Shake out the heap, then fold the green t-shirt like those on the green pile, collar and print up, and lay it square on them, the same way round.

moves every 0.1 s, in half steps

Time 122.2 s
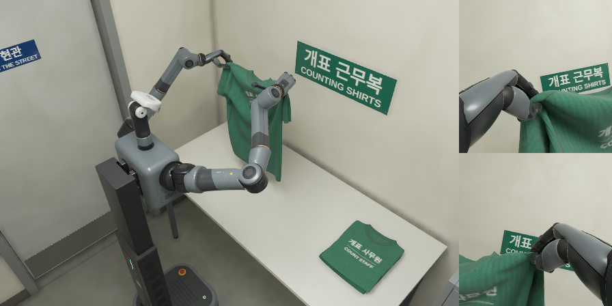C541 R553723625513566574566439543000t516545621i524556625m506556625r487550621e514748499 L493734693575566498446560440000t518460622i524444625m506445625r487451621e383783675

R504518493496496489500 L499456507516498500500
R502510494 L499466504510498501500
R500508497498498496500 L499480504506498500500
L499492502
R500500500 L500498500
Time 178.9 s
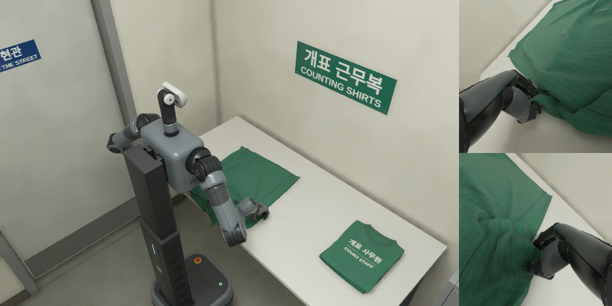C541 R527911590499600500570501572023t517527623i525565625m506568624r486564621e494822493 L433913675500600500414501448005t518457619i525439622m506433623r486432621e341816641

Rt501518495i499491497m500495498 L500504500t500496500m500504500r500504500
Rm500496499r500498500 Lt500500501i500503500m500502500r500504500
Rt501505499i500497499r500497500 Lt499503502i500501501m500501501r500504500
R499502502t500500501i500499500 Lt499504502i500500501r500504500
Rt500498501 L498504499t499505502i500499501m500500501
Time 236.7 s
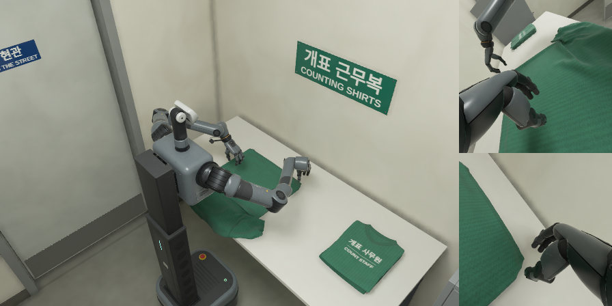C541 R593893650500600500541500591045t517516623i526577624m506578624r485578621e542835548 L493888678500600500423500564045t517484624i526422625m506422624r485422621e390817700

R496504502500510500500 L515494540501466498500
R496502502500510500500 L515494540500468500500
R497504503500510500500 L517496541500468500500
R497506503500510500500 L518498543501468498500
R497506503500508500500 L520500541501466498500
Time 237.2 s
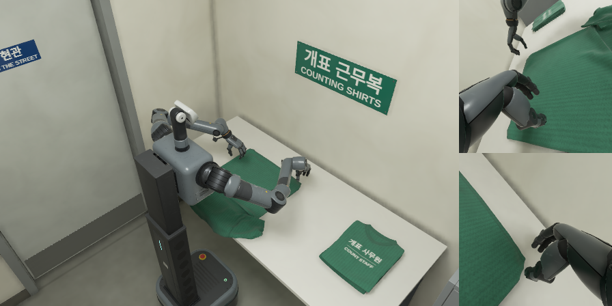C541 R592894651499600500549500587045t517516623i526577624m506578624r485578621e541837549 L498886691500600500406500535045t517484624i526422625m506422624r485422621e389818699

R496504505501508498500 L520498541500466500500
R496504505500510497500 L521498543500468500500
R496504505500510500500 L522500541501468498500
R497504503500510500500 L524502542501468498500
R497504503500510500500 L528504546500466500500
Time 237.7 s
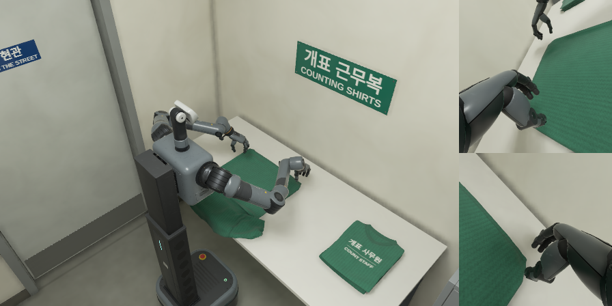C541 R591895652500600500557500582045t517516623i526577624m506578624r485578621e540839550 L504886702500600500400500504045t517484624i526422625m506422624r485422621e392822699

R495504506500510500500 L533506550502466501500
R495506506500510500500 L536508553503468500500e537520498
R495506506500512500500 L539512556501468498500e542520497
R495506506498512499500 L540516554500466500500
R496504507498510499500 L540518554500466500500
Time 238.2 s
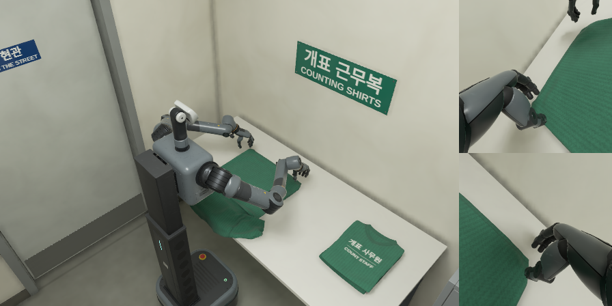C541 R590896653500600500565500576045t517516623i526577624m506578624r485578621e538841552 L514889717500600499404500473045t517484624i526422625m506422624r485422621e402828698

R496506507500510500500 L539522553503468500500
R496506507500512500500 L536524550503468500500
R495508506500512500500 L531528541501468498500
R496510505500510500500 L526530534501466498500
R497512503500510500500 L517532523503468500500
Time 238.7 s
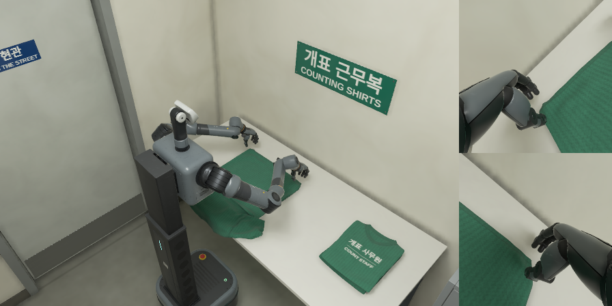C541 R589898655500600500572500570045t517516623i526577624m506578624r485578621e536843554 L523895728500600499415500448045t517484624i526422625m506422624r485422621e416835694

R499516502500510500500 L511536512503472500500
R498532499 L503546505500482500500
R498546499 L502552501500494500500
R497546500 L500546500
R500534500 L500534500
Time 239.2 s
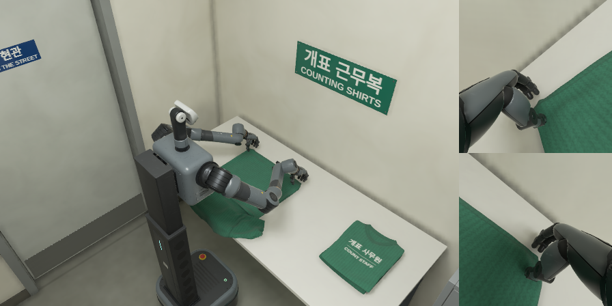C541 R589907655500600500575500566045t517516623i526577624m506578624r485578621e533846557 L525907731500600500425500434045t517484624i526422625m506422624r485422621e421840689

R500520500 L500516500
L498504499
R498500499
hold
L500500500
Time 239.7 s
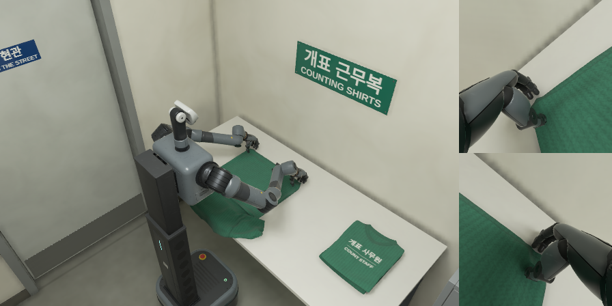C541 R589910655500600500575500566045t517516623i526577624m506578624r485578621e533847558 L525910731500600500425500434045t517484624i526422625m506422624r485422621e422841688

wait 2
R500502500 L500502500
R500504500 L500504500
R500504500 L500504500
R500504500 L500504500
R500506500 L500504500
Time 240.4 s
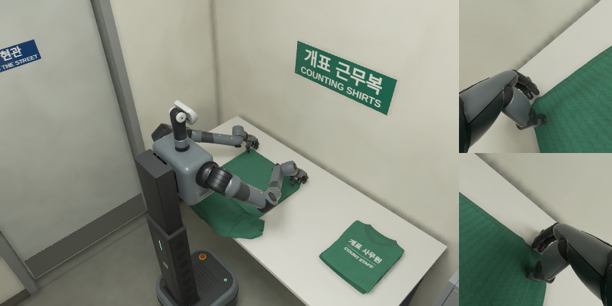C541 R589910655500600500575500566045t517516623i526577624m506578624r485578621e532847558 L525911731500600500425500434045t517484624i526422625m506422624r485422621e422841688

L500504500
R498504499 L500506500
L500506500
Rt500500501 L500504500
Rt500503500i500498500m500498500r500497500 L500504500t500497500i500502500m500502500r500503500
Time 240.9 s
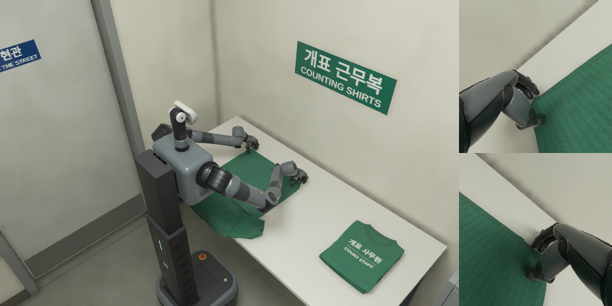C541 R589910655500600500575500566045t517516623i526577624m506578624r485578621e532847558 L525912731500600500425500434045t517484624i526422625m506422624r485422621e423842687

R500506500t501504500m500499500r500495500 L500506500t500496500m500501500r500505500
R500506500t501512499i500494500m500497500r500495500 L500506500t501491499i500504500m500502500
Rt501518497i499491499m500496499r500496500 L500506500t500499500i500501500m500500501r500502500
Rm500495499r500497500 Lt500495500i500503500m500502500r500503500
Rt501508499m500496500r500495500 Lt501493499i500504499m500503499r500503500
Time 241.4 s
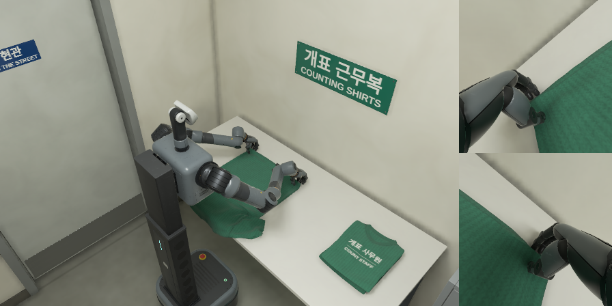C541 R589911655500600500575500566023t517531621i525568624m506573623r485571621e532847558 L525912731500600500424500434038t517479623i526426625m506424625r485427621e423842687

Rt500501500m500497500r500495500 Lt501491499i500505499m500504499
Rt500497501i500501500r500498500 Lt501487497i499507499m500505499r500503500
R500506500t499492502i500502501m500499501r500501500 Lt501488497i499507499m500505499
Rt500495502m500501501r500499500 Lt501486496i499509498m500506499r500503500
Rt500500501i500499500m500500501r500498500 L502504501t501491498i500506499r500504500
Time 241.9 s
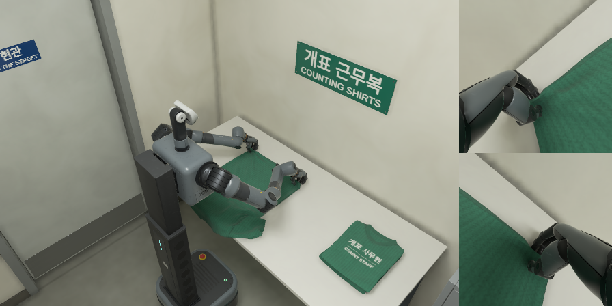C541 R589911656500600501575499566023t517530622i526569624m506570624r486568621e532847558 L525913731500600500425500434013t518463620i525436623m506431623r486432621e423842687

Rt500503500i500497500m500499500r500497500 L502504501t500497500i500502500m500503500
Rt500502500i500498500r500498500 Lt500503502i500499501r500504500
R500506500t500500501r500498500 Lt499505502i500498501m500501501r500503500
Rr500498500 L502506501t499506502i500498501r500503500
Rt500498500m500499500 Lt499507502i500498501
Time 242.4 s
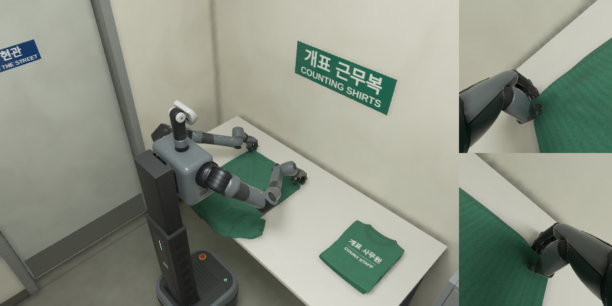C541 R589910655500600501575500566020t517531623i525567624m506570624r486564621e532847558 L525913731500600500425500434010t518462621i525437623m506434624r486437621e423842687

Rr500498500 L500506500r500502500
Rt500498500 Lt499506502i500498501
Rt500500501i500499500m500499500
Rt500504500i500497500m500498500 Lt500506502m500500501r500499500
Rt501509498i500495499m500497499 Lt500505502i500501501m500501501r500497500
Rt501516495i499491498m500495499r500499500 Lt500502501i500501500m500499500r500501500
